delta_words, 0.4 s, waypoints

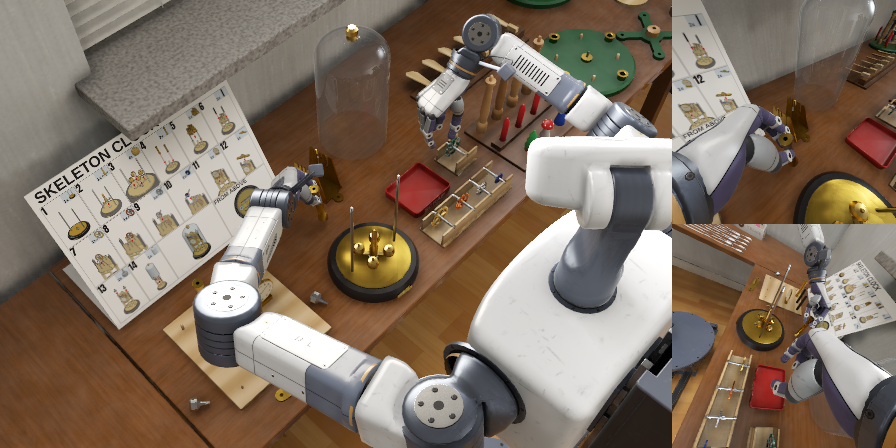R 191 1118 1021, 9 98 -15, -87 0 -50, 18, tips 15 24 124, 15 70 125, 7 43 74, -10 40 66, -21 39 59. L -71 1205 946, 51 82 24, 42 0 -91, 8, tips 14 -35 124, 24 -58 125, 6 -57 126, -10 -42 56, -22 -42 51. Base. Camera 1322, -2 81 59, 100 2 0

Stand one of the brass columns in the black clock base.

R right 0 open 1t500500500i500499500m500500500r500500500l500500500 L right 17 up 65 near 27 cw 1 tipleft 2 close 8t502482493i498509496m499509496r500500500l501501500
